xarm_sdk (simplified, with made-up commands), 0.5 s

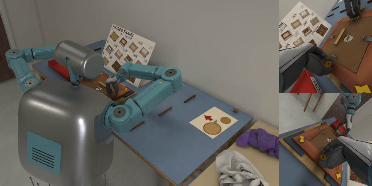R 470 9 54, 0 0 -100, 27 96 0, 24, tips 16 27 125, 24 65 125, 6 67 125. L 565 254 53, -1 1 -100, -70 71 1, 26, tips 15 -26 125, 23 -67 125, 7 -67 125. Base. Camera -614 -684 973, 73 35 -58, 44 -90 0
right.set_servo_cartesian([469.7, 9.4, 54.1, -179.8, 0.0, 164.5])
right.set_gripper_position(215)
right.move_thumb(16.0, 26.7, 124.7)
right.move_index(23.8, 65.2, 124.9)
right.move_middle(6.1, 66.7, 125.4)
left.set_servo_cartesian([564.5, 253.9, 52.9, 179.5, 0.0, -135.5])
left.set_gripper_position(233)
left.move_thumb(14.9, -25.9, 124.7)
left.move_index(23.4, -67.5, 125.4)
left.move_middle(6.6, -67.0, 125.1)
base.move(0.0, 0.0, 0.0)

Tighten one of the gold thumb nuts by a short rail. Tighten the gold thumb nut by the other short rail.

right.set_servo_cartesian([469.7, 9.5, 53.5, -179.9, 0.0, 216.5])
right.set_gripper_position(227)
right.move_thumb(14.9, 26.6, 124.7)
right.move_index(24.3, 67.0, 125.3)
right.move_middle(6.1, 67.7, 125.4)
left.set_servo_cartesian([564.6, 253.5, 52.7, 179.7, 0.5, -83.3])
left.set_gripper_position(236)
left.move_thumb(14.7, -25.7, 124.7)
left.move_index(23.4, -67.6, 125.3)
left.move_middle(6.6, -66.4, 125.1)
